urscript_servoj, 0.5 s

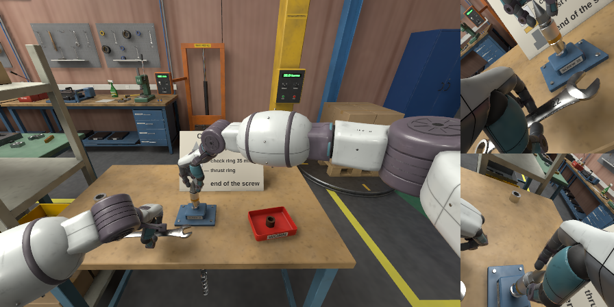R joints 120 13 -100 85 89 -45 10, 746 234 161, 1 0 -100, 44 90 0, 15, tips 22 33 153, 23 83 155, 9 54 93. L joints 45 63 -30 132 31 -85 60, 592 327 52, 1 6 -100, -98 -20 -2, 7, tips 25 -39 133, 26 -77 135, 9 -55 79. Torso joints 465. Base. Camera 214 13 593, 88 13 -47, 14 -99 0
servoj([2.0868, 0.2202, -1.7407, 1.4779, 1.5504, -0.7890, 0.1792]) # right
rq_move(222) # right
set_thumb([0.022, 0.033, 0.153]) # right
set_index([0.023, 0.083, 0.155]) # right
set_middle([0.009, 0.054, 0.093]) # right
servoj([0.7772, 1.1024, -0.5190, 2.3051, 0.5421, -1.4824, 1.0474]) # left
rq_move(241) # left
set_thumb([0.025, -0.039, 0.133]) # left
set_index([0.026, -0.077, 0.135]) # left
set_middle([0.009, -0.055, 0.079]) # left
set_torso([0.465])
set_base([0.000, 0.000, 0.0000])

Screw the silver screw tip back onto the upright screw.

servoj([1.9391, 0.1312, -1.5169, 1.1831, 1.9688, -1.1270, -0.8539]) # right
set_thumb([0.021, 0.033, 0.153]) # right
set_middle([0.009, 0.054, 0.092]) # right
servoj([0.7793, 1.1042, -0.5163, 2.3072, 0.5458, -1.4838, 1.0473]) # left
rq_move(255) # left
set_thumb([0.026, -0.048, 0.129]) # left
set_index([0.028, -0.067, 0.130]) # left
set_torso([0.464])
set_base([0.000, 0.000, 0.0002])
